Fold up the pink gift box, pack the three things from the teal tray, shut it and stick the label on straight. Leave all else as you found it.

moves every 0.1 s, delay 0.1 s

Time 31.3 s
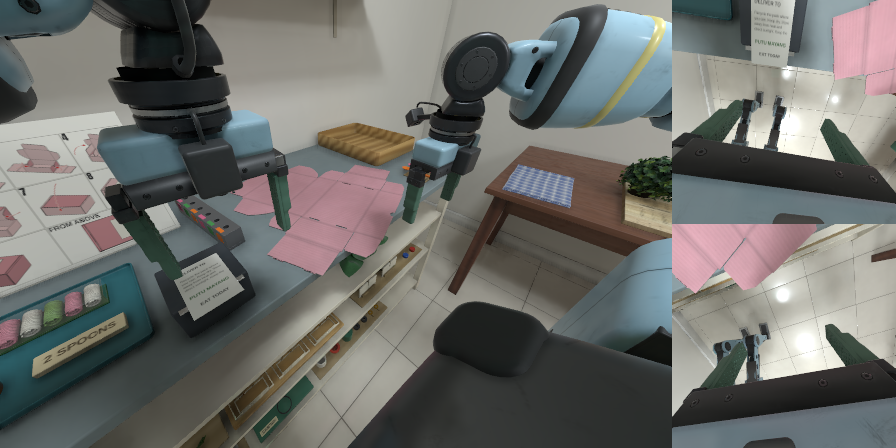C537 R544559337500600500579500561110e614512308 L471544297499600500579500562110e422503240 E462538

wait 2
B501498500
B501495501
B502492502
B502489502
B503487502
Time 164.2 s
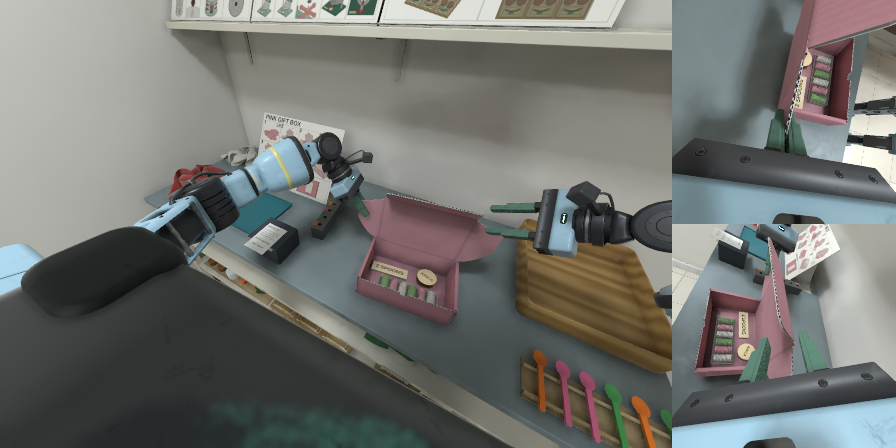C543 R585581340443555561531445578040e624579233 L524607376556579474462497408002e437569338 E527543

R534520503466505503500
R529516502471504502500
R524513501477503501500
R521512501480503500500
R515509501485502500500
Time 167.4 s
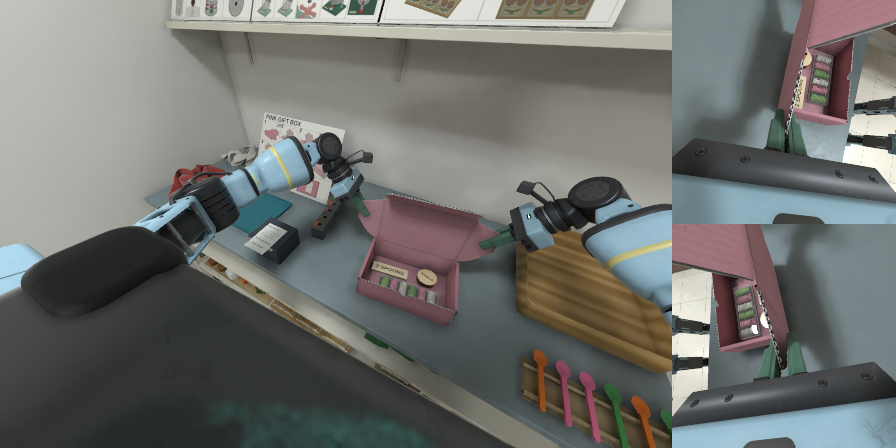C543 R593606347443579522542505591009e608567259 L524607376556579474462496408002e437569338 E527543

hold
R500500500500500500497
hold
hold
R500500499500502500506 L500500500500499500500
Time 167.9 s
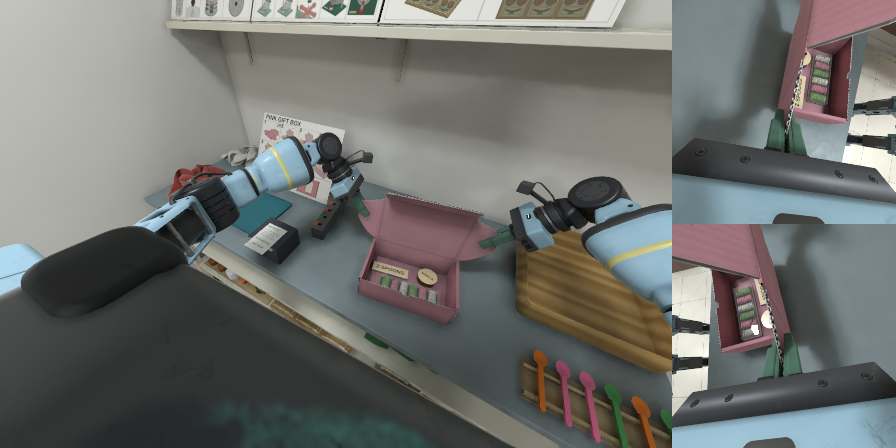C543 R593606347443579522542505591003e608567259 L524607376556579474462496408002e437569338 E527543

R499499498500510499500 L500499498499490501500
R498499495500519499500 L499499496499480502500
R495499493500526499500 L499499493500473502500e470499496
R493498492500530499500 L499499490500469502500e470496495
R491498492500532499500 L499500489499468502500
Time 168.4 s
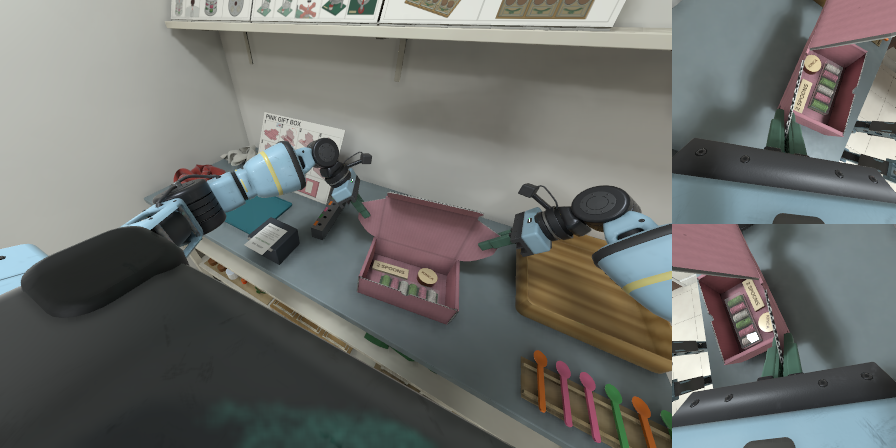C543 R592606345451580535564505577003e616572249 L524607374559580489487496401002e428570336 E527543

R489498494499532499500e509510481 L501500489499468503500e488503496
R489499495499531499500e499518490 L503501489499468503500e499514496
R488498497500533499500e489526498 L505501489500467502500e511524495
R486497498500536498500e477532508 L507500490500464502500e524532494
R485498499500538498500e471528517 L508500491500461502500e536529496
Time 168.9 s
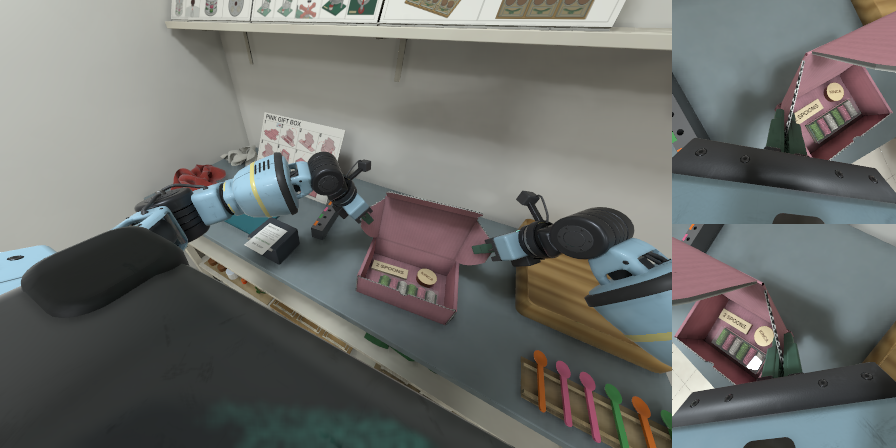C543 R588606341479582554595503532003e619581239 L524607369554581522541497409002e422575333 E527543

R486499502500538499500 L510501492500462502500e542519499
R488499503500534499500 L511500493500465502500
R490499503499528499500 L509501495499472502500
R491501501501520499500 L506502495501480500500
R493503496508510497500 L501504492508490497500
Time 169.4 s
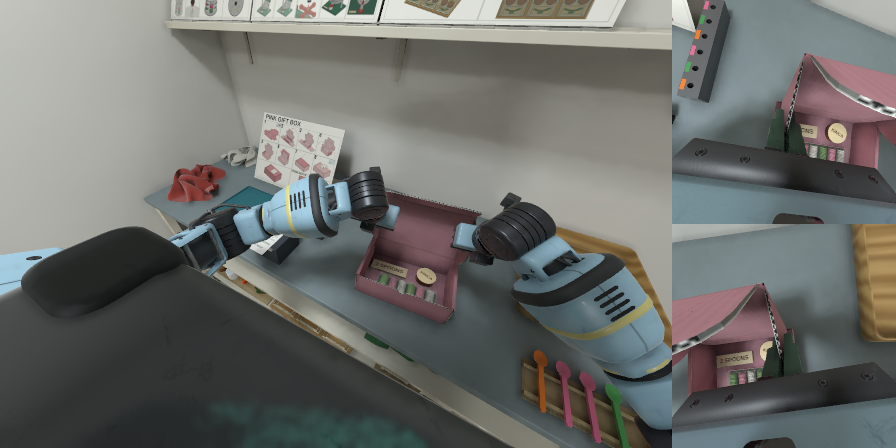C543 R581606341523582552592500460003e604589250 L529606364523582553592500460002e442584332 E527543

R493506490514502494500 L497507488514497495500
R493509486519499492500 L494510485519500493500
R492511485523499490500 L493513485523500491500
R492513485524500489500e505522467 L494516486524500490500
R493514486522500490500 L494516487522500491500
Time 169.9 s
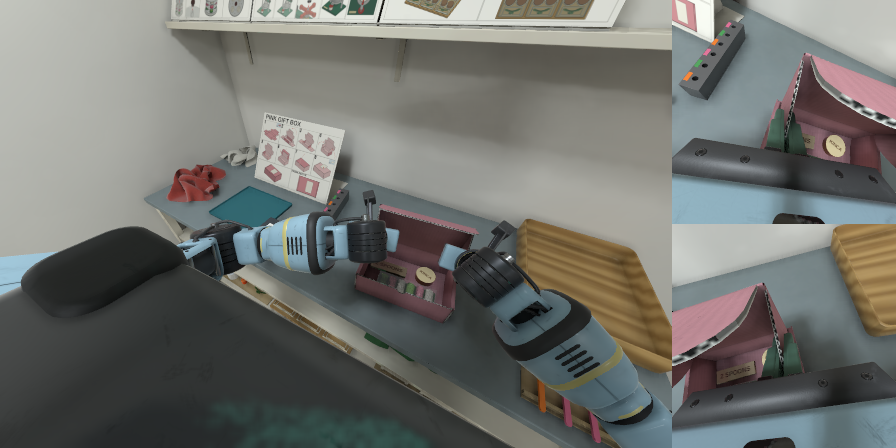C543 R578609336537560571588502452003e605599241 L528610358527560576595497469002e438592328 E527543

R494513489519499491500 L495515489520500493500e489515488
R495512492515499493500 L497513492515500495500
R497507496508499497500 L499507496508500498500
hold
L501501501
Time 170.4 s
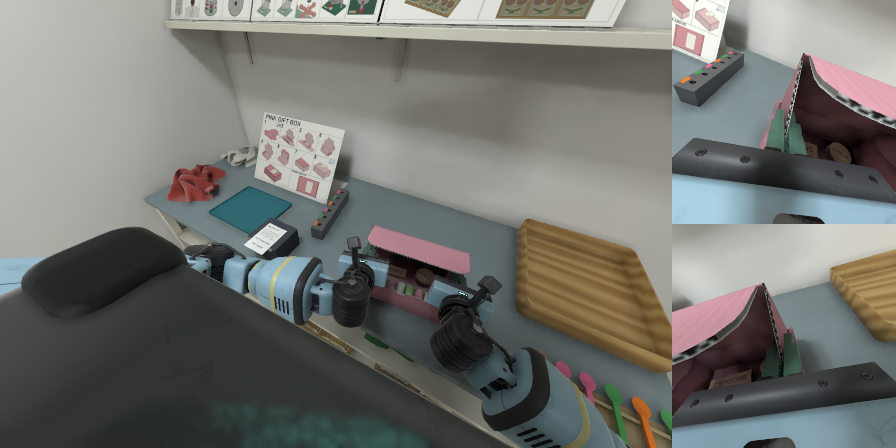C543 R575615331543530585588505453003e604607229 L525616353533530590594494467002e432599321 E527543

hold
R499501501500499500517
hold
hold
hold
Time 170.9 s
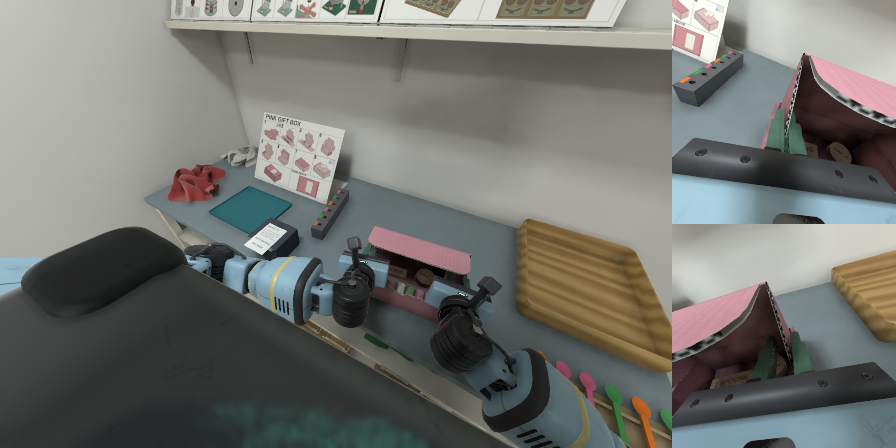C543 R575615331543530585589505454020e604606229 L526616353533530589594494467002e432599321 E527543

R498499496500500500503
R492494482 L500500501501500500500
R490489471500501500504
R499487469e509498485 L500500500
R514487474500500500503e519491481
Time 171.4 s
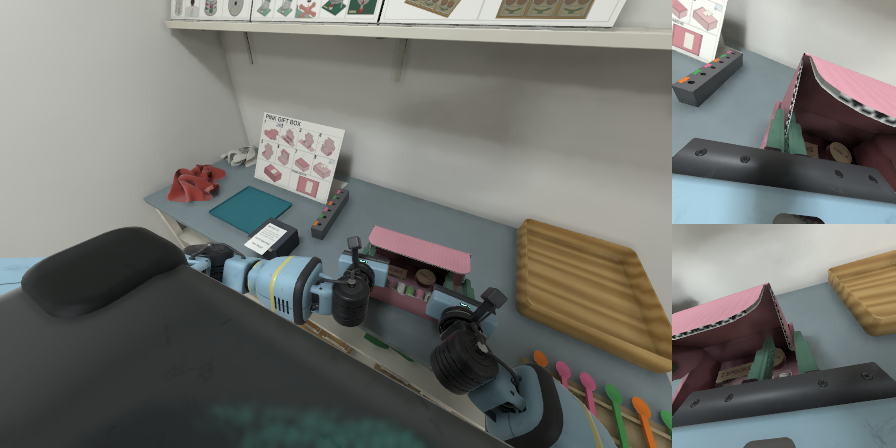C543 R572612322543530585589505454027e605608226 L526616353534530589594495466002e432599322 E527543

R531486481e526484476
R536484489498497499507e531476476
R524478499491486496500e537462484
R509477505484475493508e537452492
R499477508482472493500e532450499
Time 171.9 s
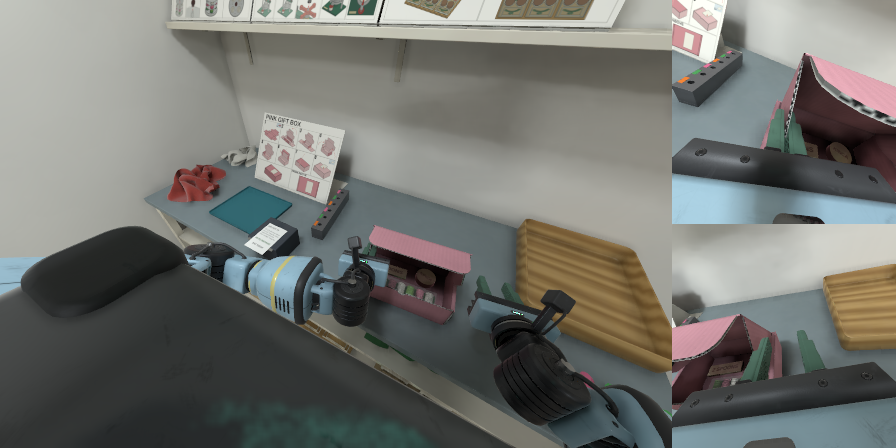C543 R584603316531536588594497467044e619596215 L526617353534530589594495466002e432599322 E527543

R493477509482473493500
R491477509483473493509
R490477509483473494500
R490477509483474494500
R486477511482472493506e499468529
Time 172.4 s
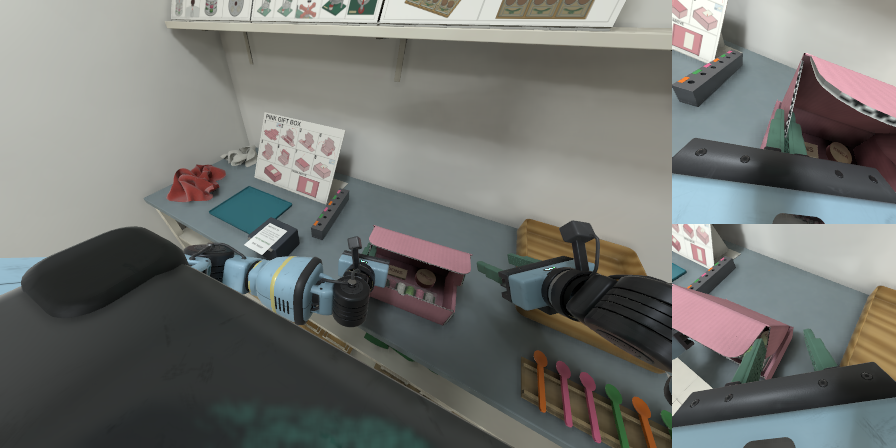C543 R580590320494563578596482521054e632571218 L526616353534530589594495466002e432599322 E527543

R479480513480469492500e490473542
R470484516479468492500
R460494519482472493500
R452500523485476494500
R446504527486478495500
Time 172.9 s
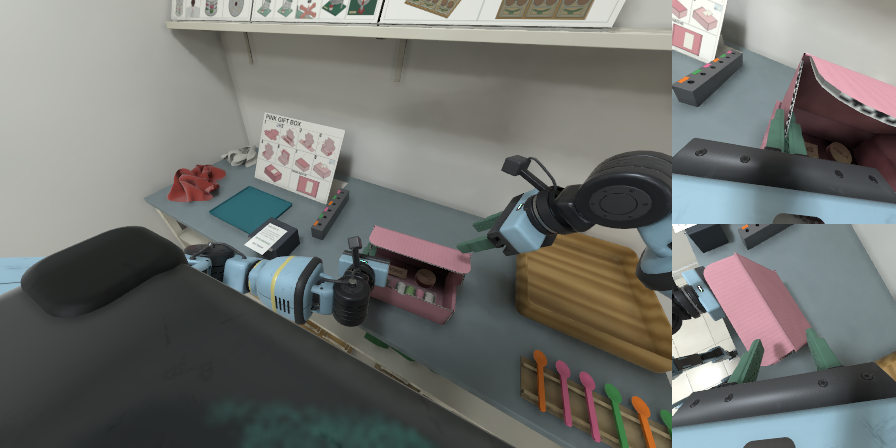C543 R567582328472585545571487569060e625557242 L526617353534530589594495466002e432599322 E527543

R446507527487481495503
R455511523490484495500
R470516515493489497500
R487522507497495499500
R497523502
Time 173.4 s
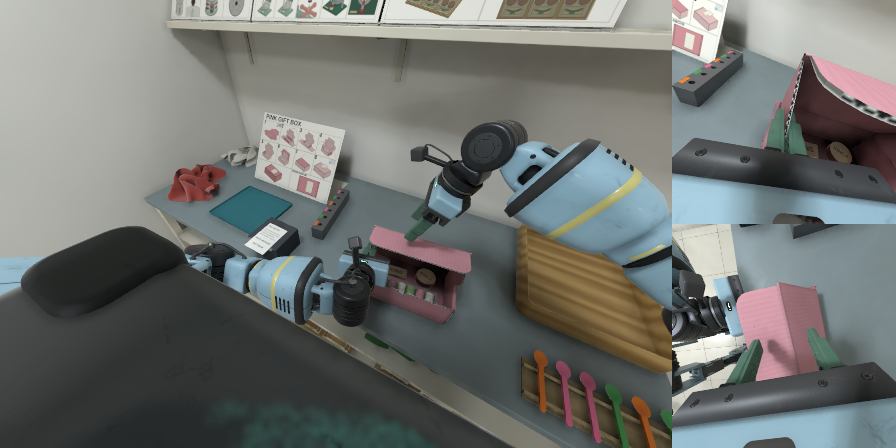C543 R542588341469594514542500591063e600553268 L526617353534530589594495466002e432599321 E527543

R501513500e502504499
hold
hold
hold
L500500500501499500518
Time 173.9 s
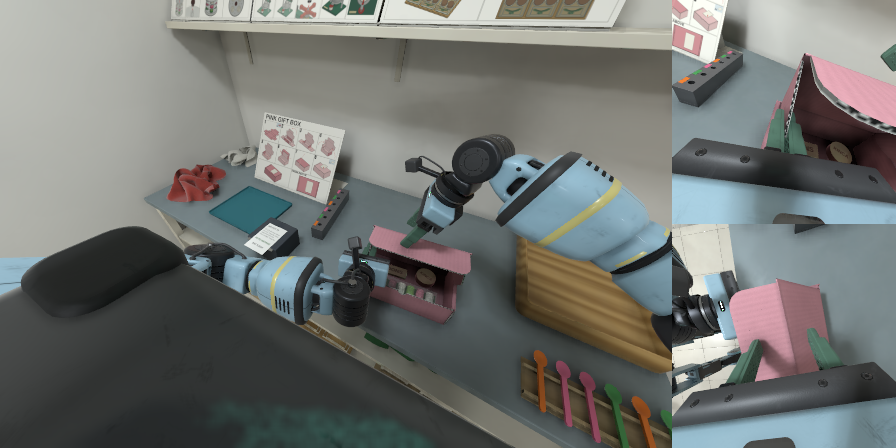C543 R542593341469594514542500591063e599555269 L526617353534530589594495466002e432599322 E527543

hold
R500501500
hold
L498498494
L493493480
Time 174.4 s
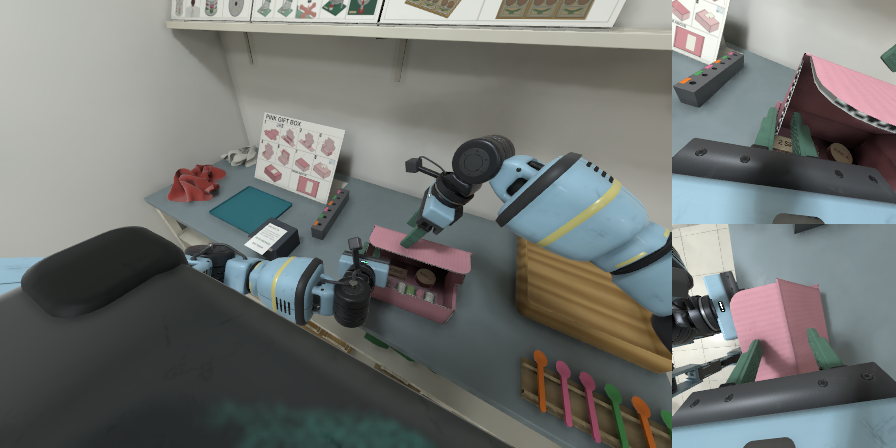C543 R542593341469594514542500591063e599555269 L526616353533530590594495467020e432600321 E527543

L487490473500500500497
L480489478e487499498
L474490492500500500494e477492501
L468491511e465484503
R499504498 L468494523500504503497e455474505
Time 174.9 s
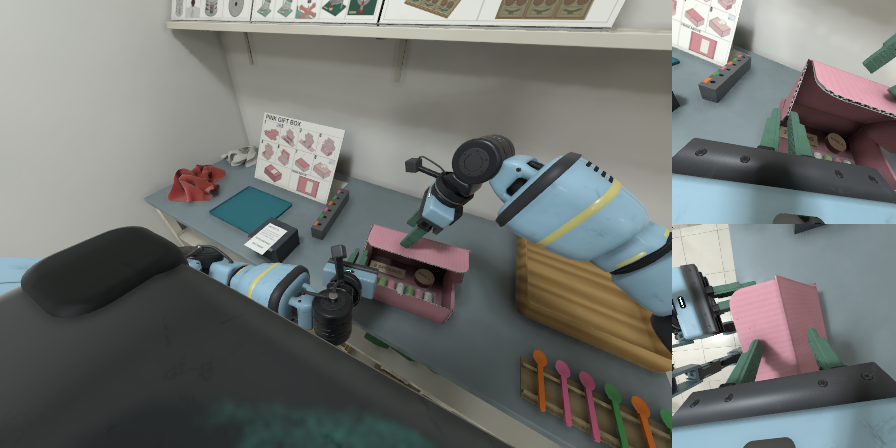C543 R542593341469594515542500591063e599555269 L516611344533530589594495467011e426599320 E527543

R496511493 L478496526498516509500e448459507
R494517489 L490499524495527515500e449448507
R494519489 L497500522494532518500e458445505
R495519490 L501501520494533518500
R497516493 L503500517494529515500
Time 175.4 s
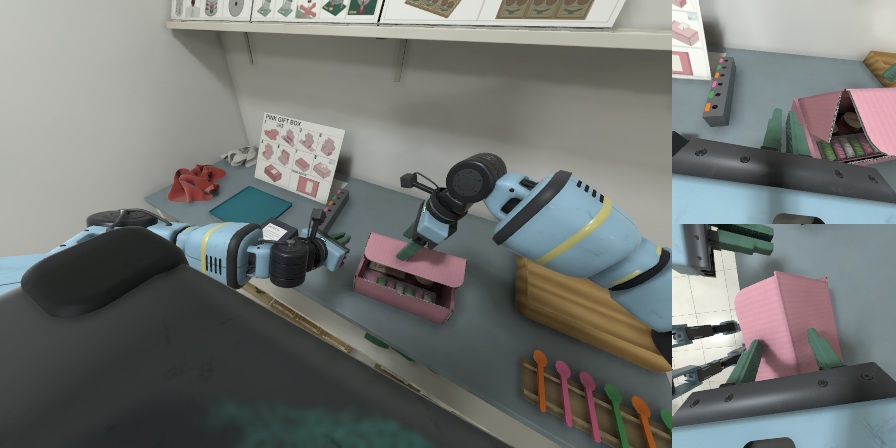C543 R540600337469594514542500591063e601559267 L507611357556546569573512432008e401577324 E527543

R498515495 L503500513495524513503
R498513496 L503500511496522512503
R499509497 L502500511496521511496e505470510
R499505498 L502501511496520510500e510470512
L503501511496518510500e514476512
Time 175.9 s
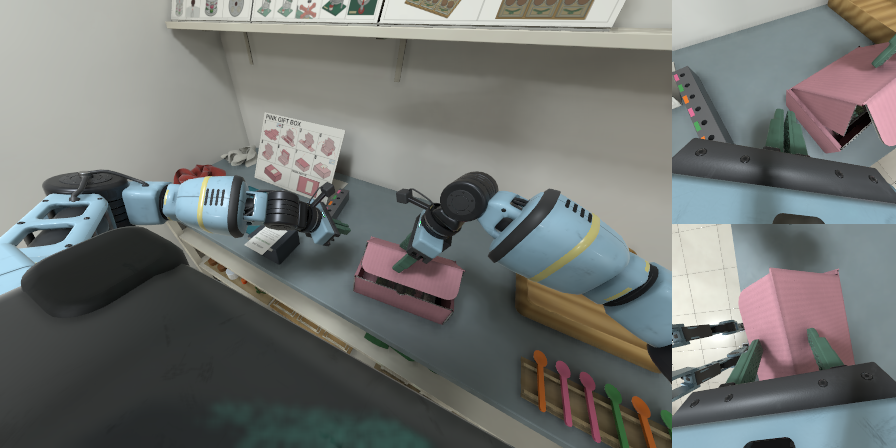C543 R539606334469594514542500591063e602563265 L509610364567565537533518407004e398559327 E527543

L503501511496518510500
L504501510497519511495
L506502509497521512500
L508503508496523513500e530505513
L510503508495525513500
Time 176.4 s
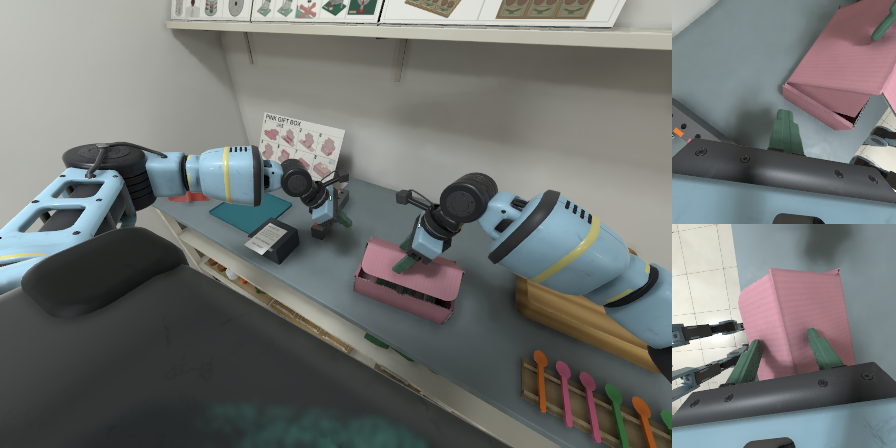C543 R539606334469594514542500591063e602564265 L511611370560580509495515401000e408551333 E527543

L514506507495525513500
L522506506496522511500
L529508503498512507500
L536509501
L546512499
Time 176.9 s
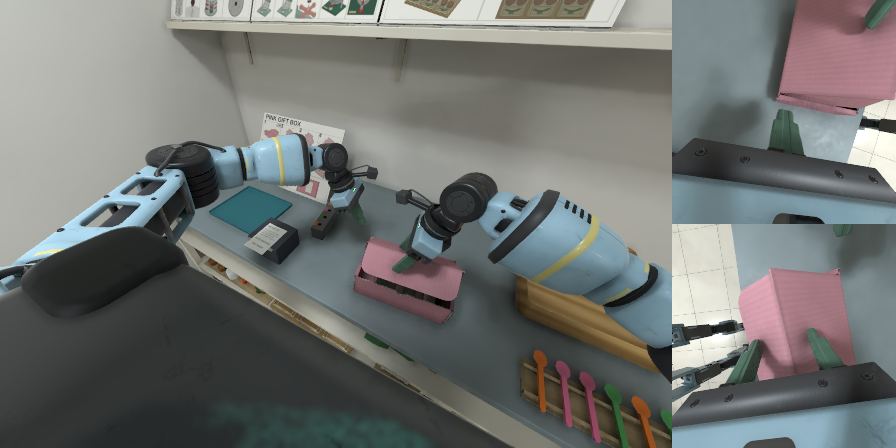C543 R538606334469594514542500591063e602564265 L522614373543589485460504409000e432554340 E527543

L556515497e554508499
L560517495e560509494
L555519495e558512489
L538528496e546518487
L520534495e528520489
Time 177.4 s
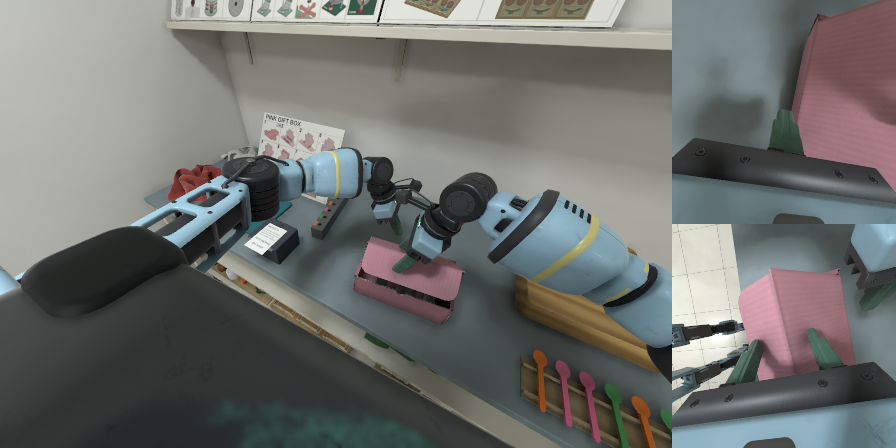C543 R538606334469594514542500591063e602564265 L549622371543589485460504409000e462559338 E527543

L505526492e504513496
L498513491e490505502
L496505494e491501503
Le497500501
hold
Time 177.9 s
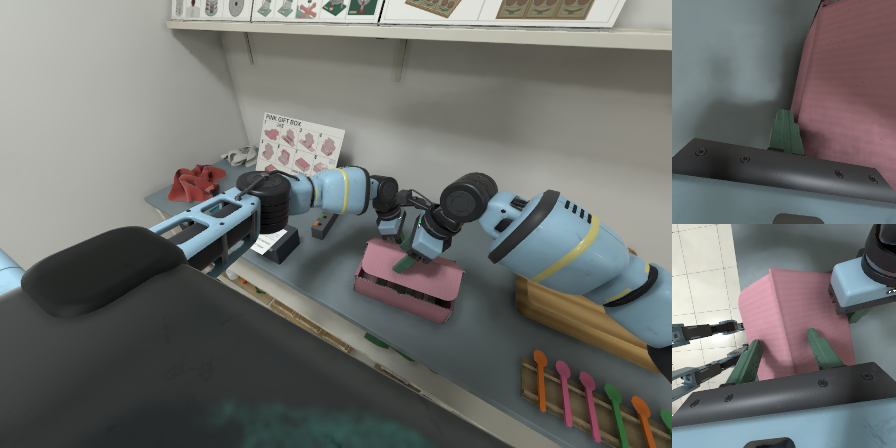C543 R539606334469594514542500591063e602564265 L553633367543589486460505408000e466565335 E527543

hold
R499504501505499497500 L497501499499499500500
R498508502511498495493 L494500499500498500500
R499508503516498493500
R501506504520499492487 L498500499
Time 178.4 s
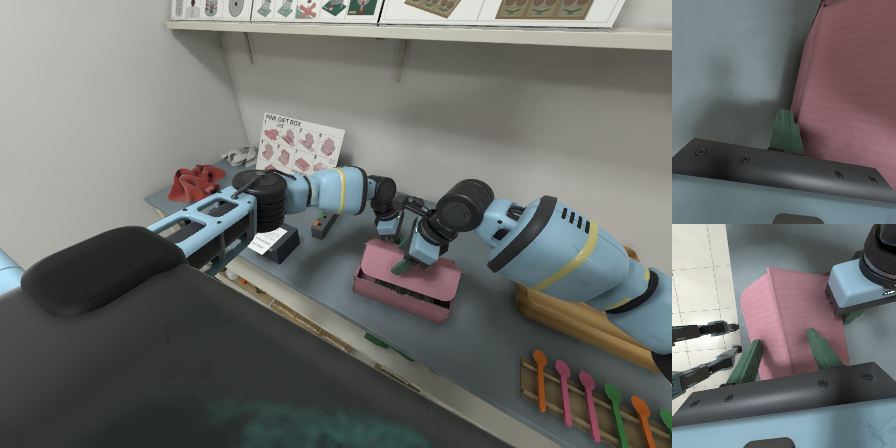C543 R538609334473593524540489591057e603564264 L552633367543589487462505408000e464565336 E527543

R502505505520500491500
R503504505520500492494
R503504505520500492500 L500501499499500500500
R502506503519500492500 L500501499
R500510500517500492500e503510495
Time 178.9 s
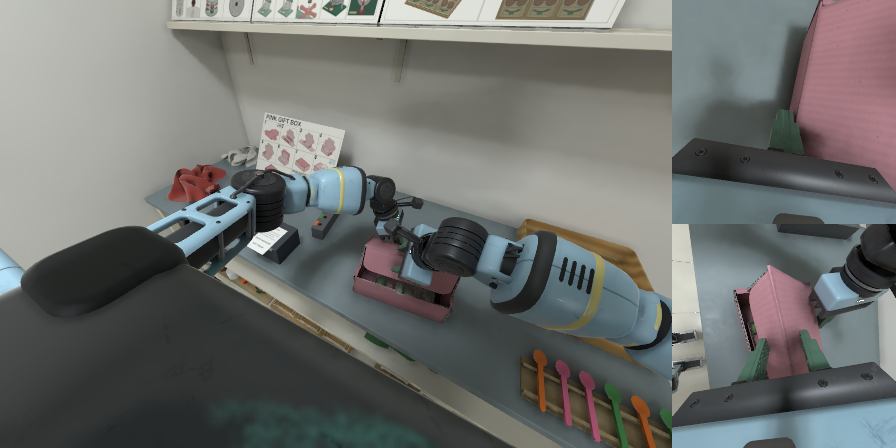C543 R539611336487582556535451580044e607567260 L552633367544589486462505408000e464565336 E527543

R499513497515500494500
R498515495512500495500
R497516495509500496503
R497515495507500497500
R498513496506500498500
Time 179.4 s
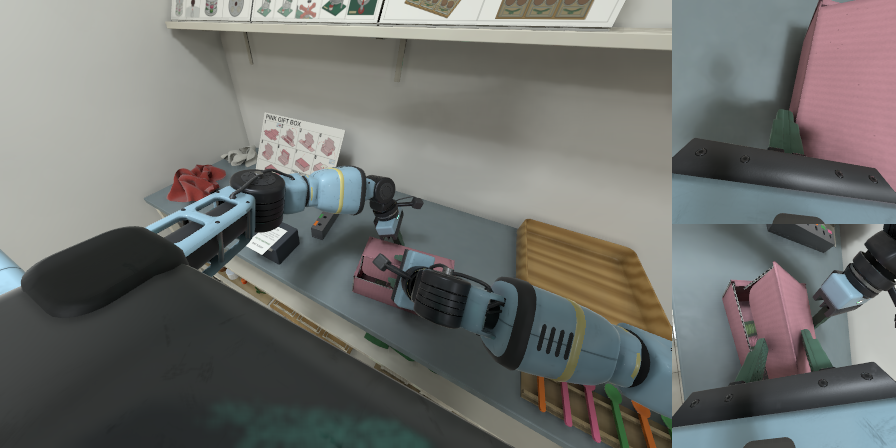C543 R538617334495569572529432567048e608574257 L552633367543589486462504408000e463565336 E527543

R499509498504500498497
hold
R500501500500500500500
hold
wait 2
R500502499486500506506e499501500
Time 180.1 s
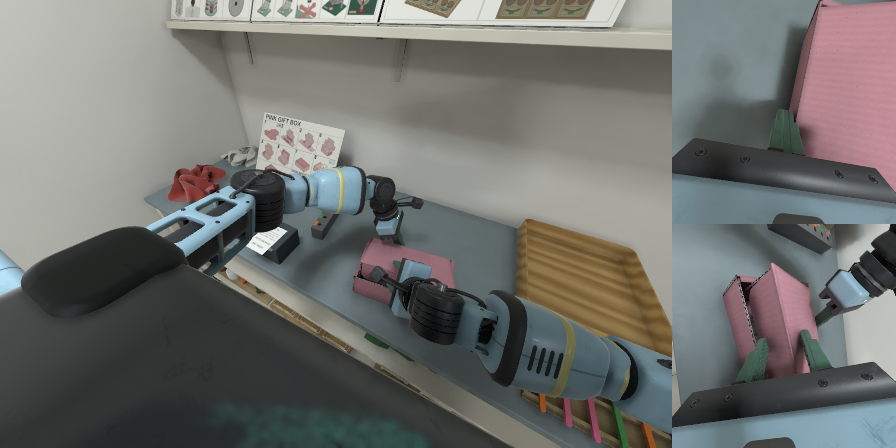C543 R538620333496565576528427563046e607578255 L552633367543589486462504408000e463565336 E527543

R499502496472499511500e496506500
R499503494468499513515e493507502
R497509491470499513500
R496513491476499510500
R497517494483500507500
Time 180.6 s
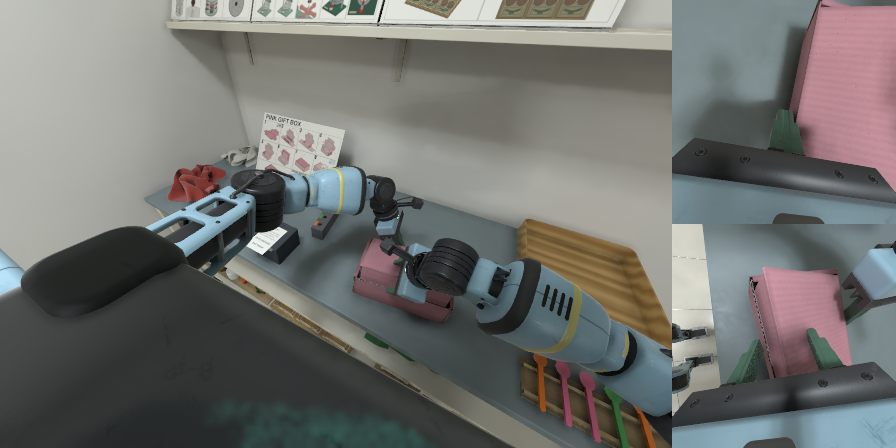C543 R537622330481588543536466587062e605580256 L552633367543589486462504408000e463565336 E527543

R498516497490500505500
R499513498495500502500
R500508499
R500505500
hold
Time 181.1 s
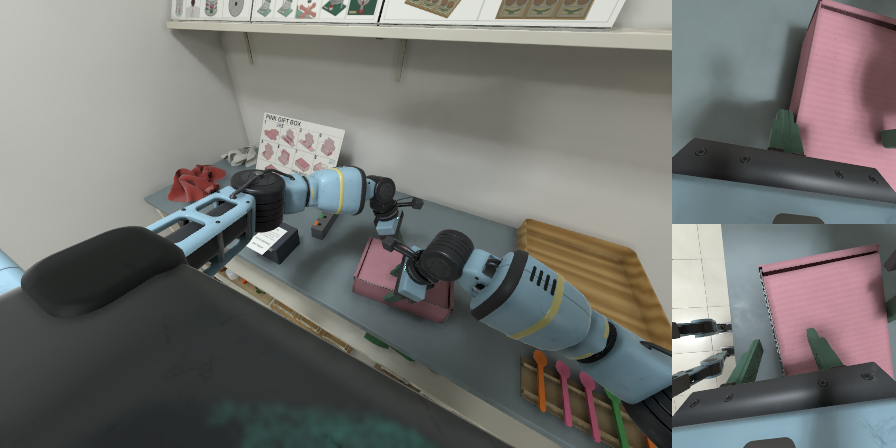C543 R536628328474593527538484591062e602582257 L552633367543589486462504408000e463565336 E527543

R500503500
hold
R500490500 L501491504
R501468501 L501475511500498500500
R506453503500496499497 L497461510502498499510
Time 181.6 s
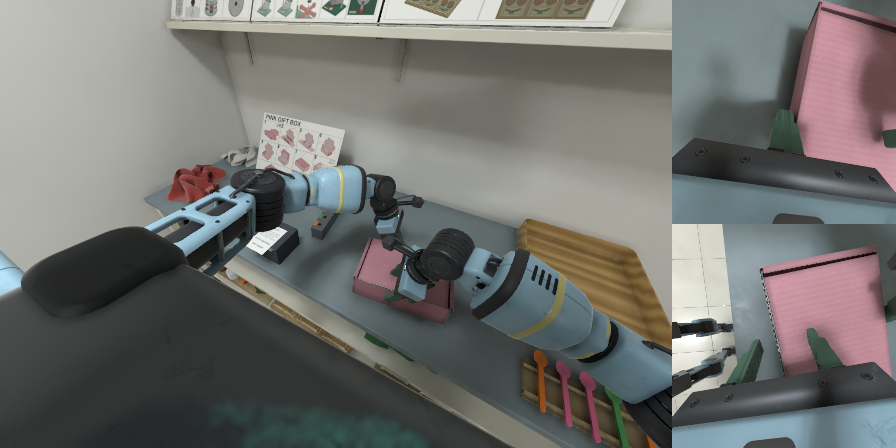C543 R536625328474593527538484591062e602581257 L552630367543589486462504408000e463564336 E527543

R514459502500489497500 L487460498503500499507e473474509
R523473502500482495496 L472472490505501498515e455477510
R530485504499476493500 L458486490508501497500e440484507
R535493505499472492495 L448495491509501496517e432490502
R540496505499468491500 L442499490510502495500e428493495
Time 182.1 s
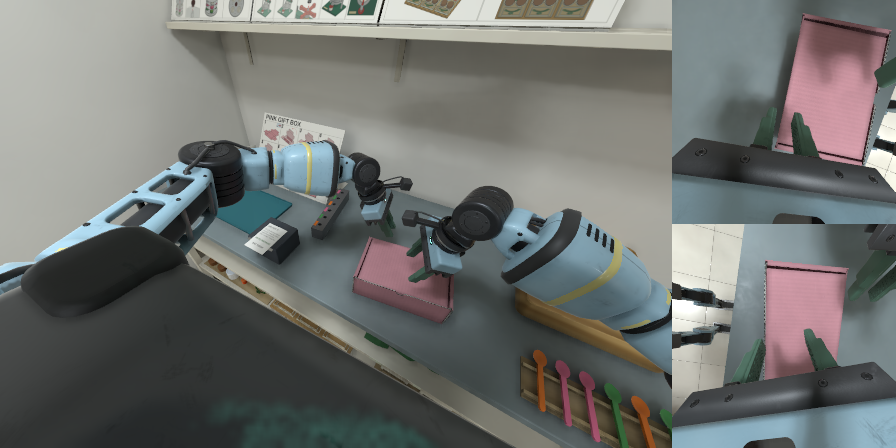C543 R547609330475595519507483598050e607569260 L538615366547588495463515408029e445553341 E527543

R545496505500465490494 L438498490512502494500e425495487
R547496506500464489500 L436498489513502494500e426496478
R547497506500464489495 L435499488512503495500
R546496506500464489500 L436499489512503495500
R547498506499464489495 L436501489512502495500
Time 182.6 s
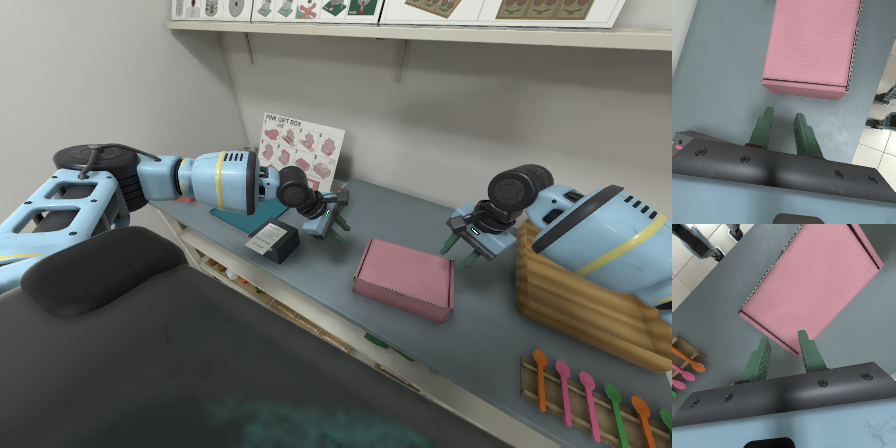C543 R572606333486599505443487581039e610561260 L504614361556582513462540416029e405551332 E527543

R547496507499463489500 L437499489513502495500
R544495507500466490500 L437498489513503495500
R527498503500479494500 L436498489512503495500
R510499501 L438498489512502494500
L445498490511501495500e470495442
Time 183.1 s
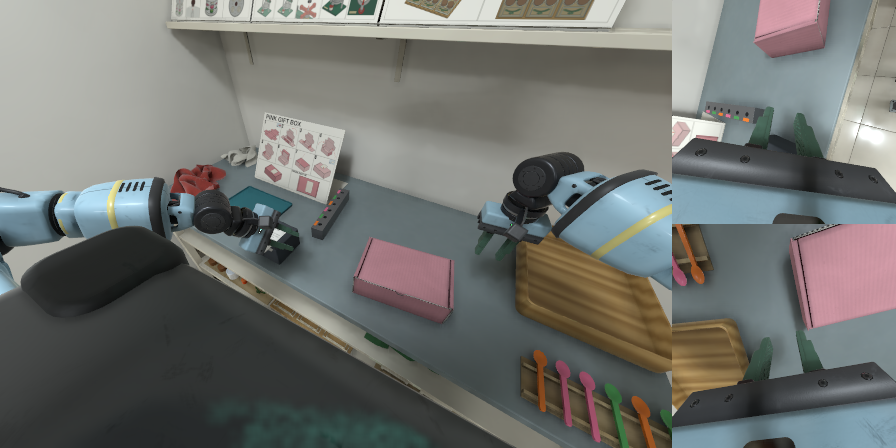C543 R591605336499600500409499541034e609555261 L472614355564572528463560429029e373550303 E527543

L452499492509501496500e478498448
L456499494509502496500e484507450
L456500494509502497500e488516449
L457498493510502496500
L463504495509502496500
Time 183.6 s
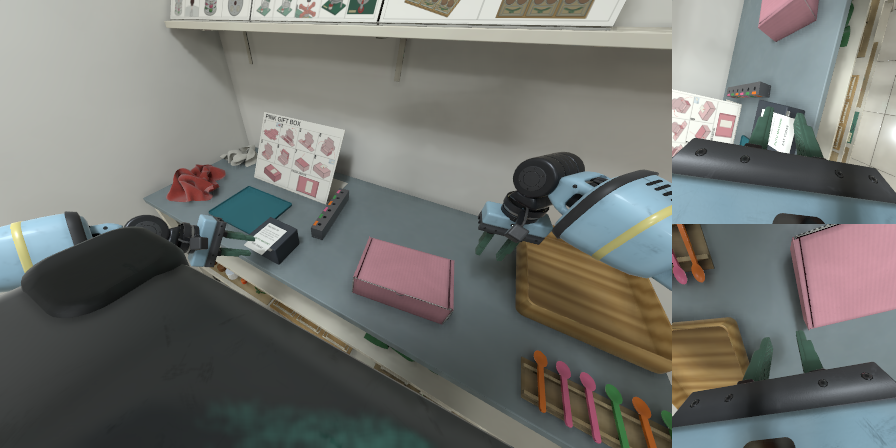C543 R591605335500600500409499541034e609555260 L444613350570560539468575442029e361551273 E527543

L474516500506502497500
L487526508504501499500
L500534514
L506531513
L503516507
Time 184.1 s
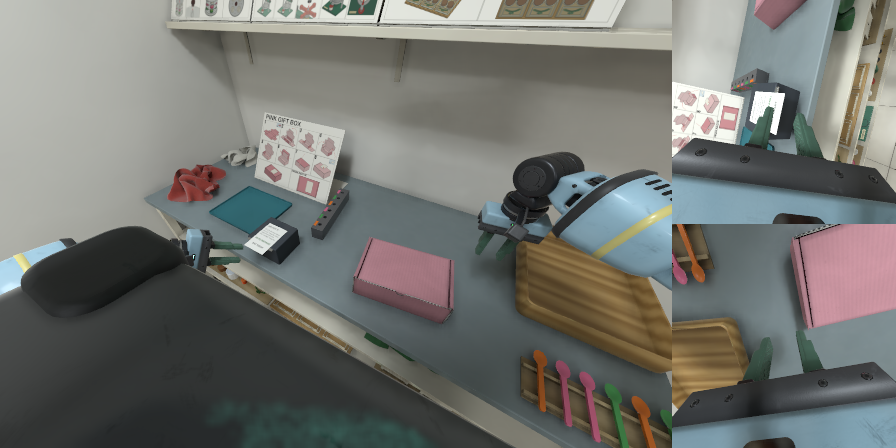C543 R591605336500600501409499541034e609555261 L434625353573553543470582451029e361565264 E527543

L500504502500500500500
hold
hold
L504504507
L509507515e503498523
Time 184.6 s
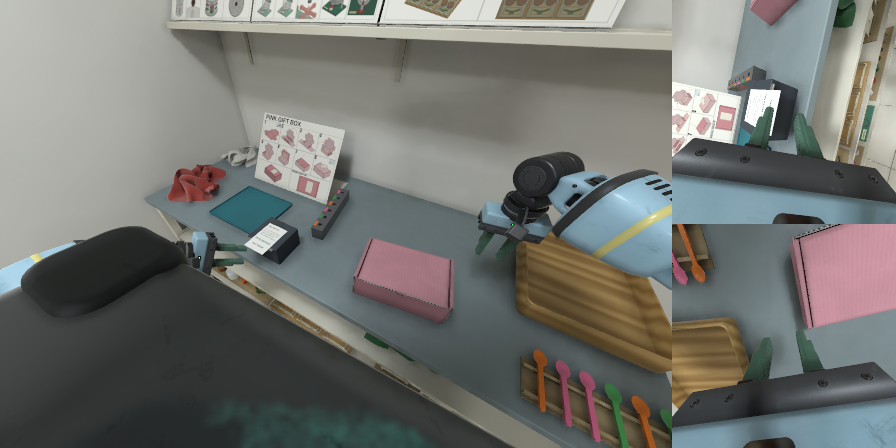C543 R591604336500600501409499541034e610555261 L434627355573553543470582451029e362567267 E527543

L510506517e502482533
L509504515500500500496e503475536
L508503514e505478532
L508501512500500500473e506485525
L505501507e504492514
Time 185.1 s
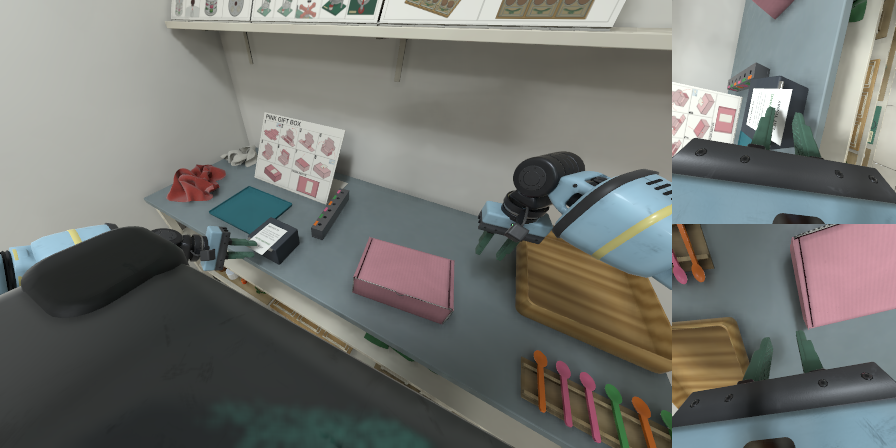C543 R591604335500600501409499541034e610555260 L439630362574552543470582451025e364560283 E527543

hold
L501505503
L501507502
L501503502
L501498502
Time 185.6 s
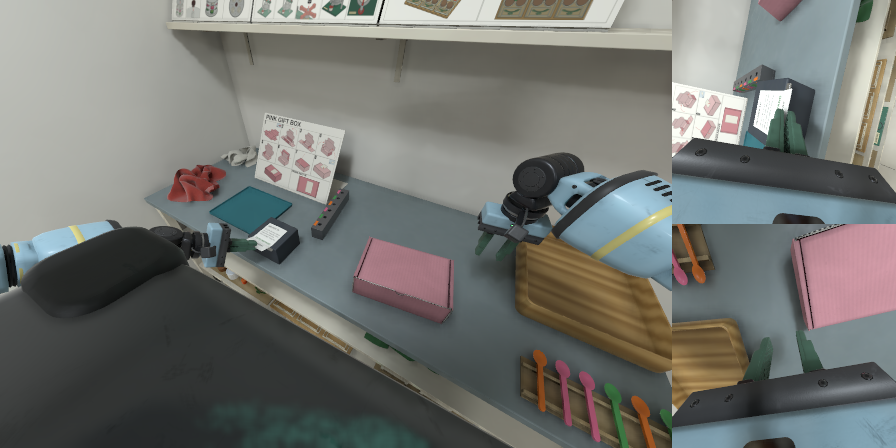C543 R591605335500600501409499541034e609555261 L439627364574550544471584453003e364558285 E527543

L501492501e499492500
L501481501e498492496
L501469501e497490493
L502468500e497489493
L507468501
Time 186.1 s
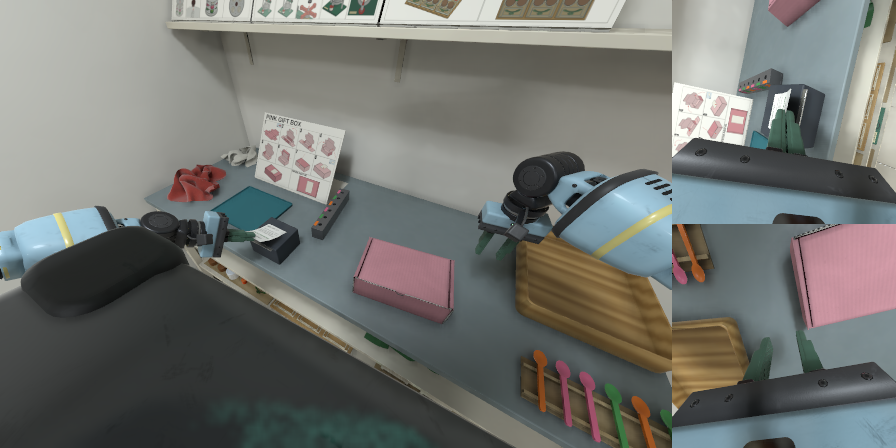C543 R591605336500600501409499540034e610555261 L440617365574552543470582451000e364554283 E527543

L514471499
L527481494501499500500
L536491491502498499500
L529497492502498499500
L516499496501499499500
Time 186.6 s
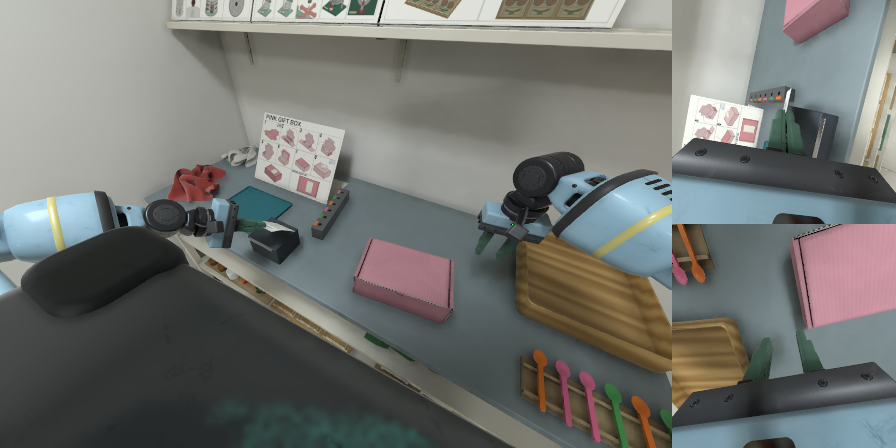C543 R591605336500600501409499541034e609555261 L453606362573551545472583452000e364548285 E527543

L509499497
L507500498501500499500
L508500498
L509500498500499500500
L509500498
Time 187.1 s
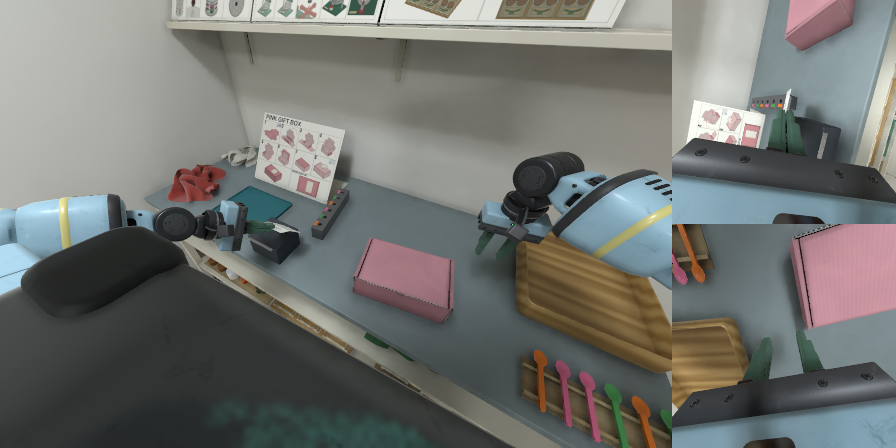C543 R591604336500600501409499541034e610555261 L458606361573549547473584453000e365545289 E527543

L509500497501499500500
Re500498501 L508500497
L509501497
R500487504502499499500 L509493500502499499500
L507510496
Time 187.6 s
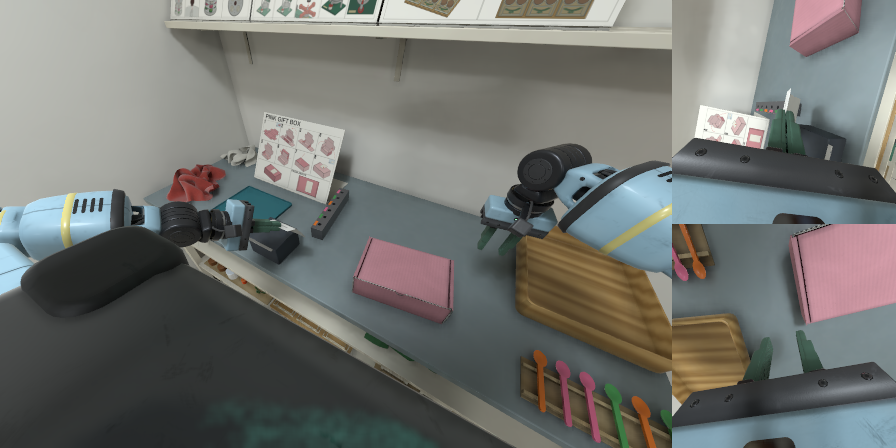C543 R592602337500600502409499540034e610553261 L463605360573548548474585455000e366547290 E527543

L510501498
L515498496501499499500
L521499494502499499500
R500501499 L524499494502499499500
L525500494502499499500
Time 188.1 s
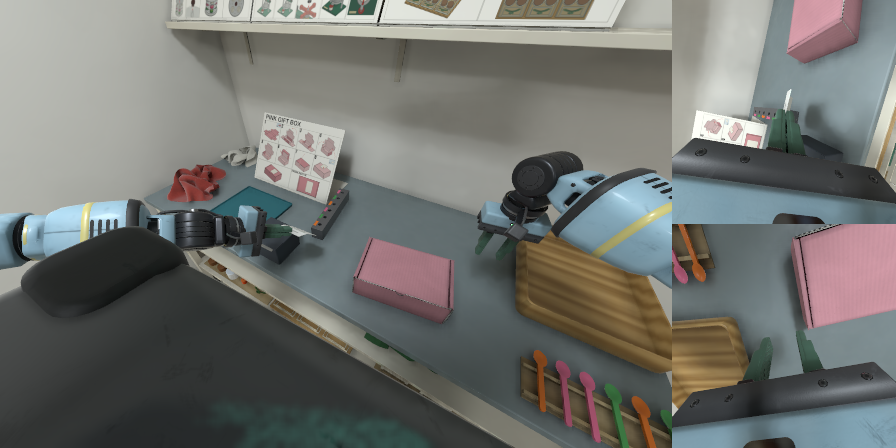C543 R591604336500600500408500540034e609554261 L471605357573547549475586455000e368551294 E527543

L530500493502498499500
L541498490502498499500e527495540
L551497487503498498500e537501548
L558500485503498498500
L558498486503498498500
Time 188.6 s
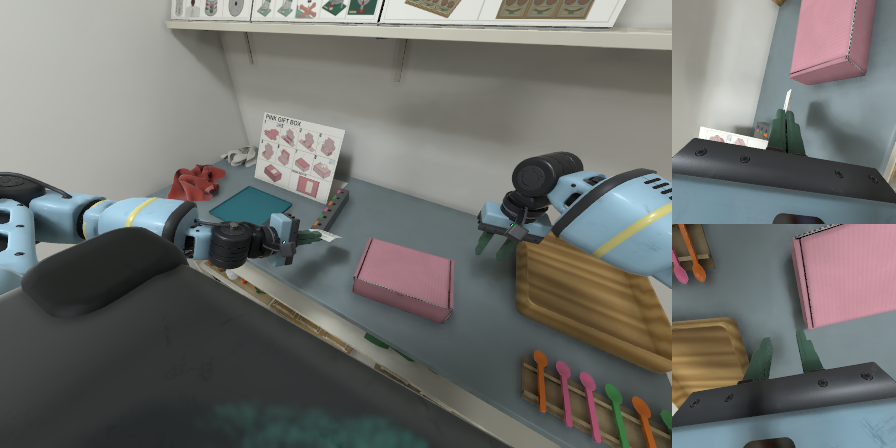C543 R591604335500600500408500540034e609554261 L493605351573543553478588458000e379550312 E527543

R500500500 L555498486503497498500
L555498484504497498500
L555499483504498498500e568512532
L555499483503498499500
L555498484503498499500
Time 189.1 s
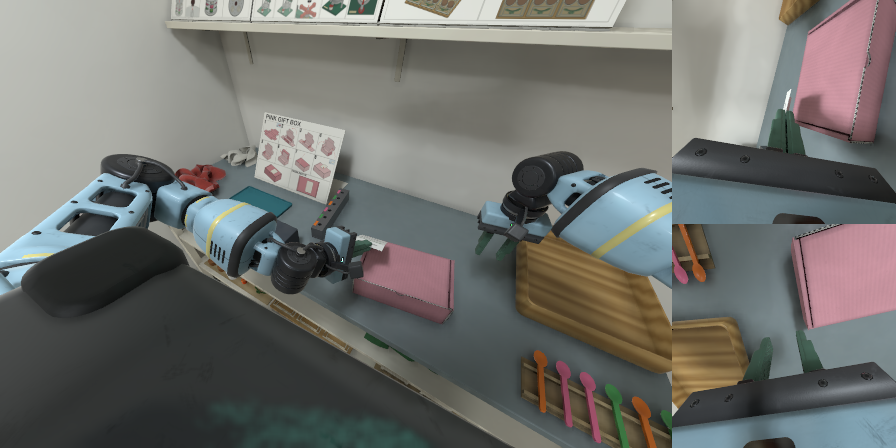C543 R591604335500600500408500540034e609554261 L521604344572538559483591463000e413557335 E527543

L553500484503497498500e567515510
L550502485504497498500e563514503
L542506488503498499500e551515498
L525515493e530515496
L509520497e512514496
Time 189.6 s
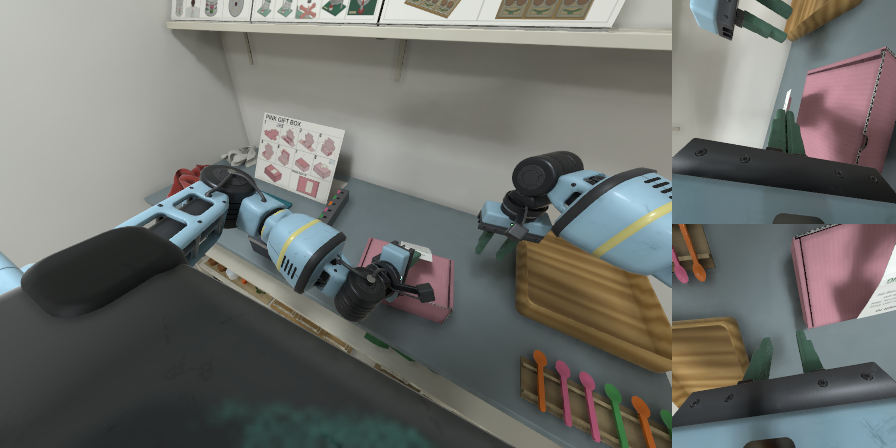C543 R591604336500600500408500540034e609554261 L548605336570532564487594468000e447565339 E527543

L502512499e503507498
hold
hold
hold
R479505508 L499506500500502500500
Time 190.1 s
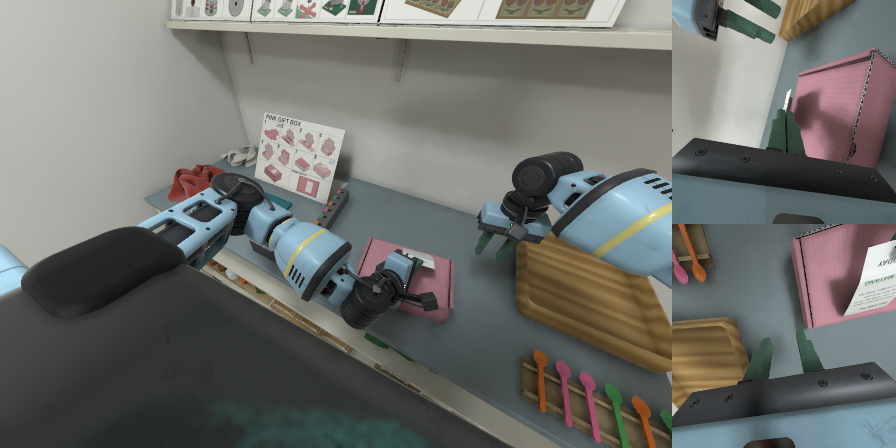C543 R591605336500600500408500540034e609554261 L551610335570532564487594468000e450568338 E527543

R458509515 L498513499500503500500
R448511519500499500500 L496514498500502500500
R449510518 L497509496
R452510517 L498508495
R457511516500499500500 L499509495
